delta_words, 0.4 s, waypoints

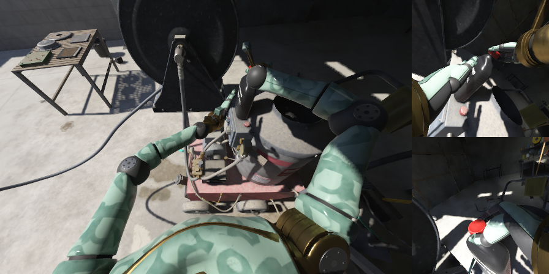R 179 279 509, -26 50 83, 95 0 30, 32, tips 11 17 104, 14 61 105, 3 62 105. L 144 353 384, 99 7 12, 12 -8 -99, 24, tips 47 -87 62, 22 -120 81, 3 -129 86. Head -14 54. Camera 1339, 0 82 57, 100 0 0

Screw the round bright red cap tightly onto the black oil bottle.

R left 2 up 8 away 4 ccw 2 close 15t506536485i502475491m501485495 L up 1 near 2 tipaway 0t501500500i500500500m500501501
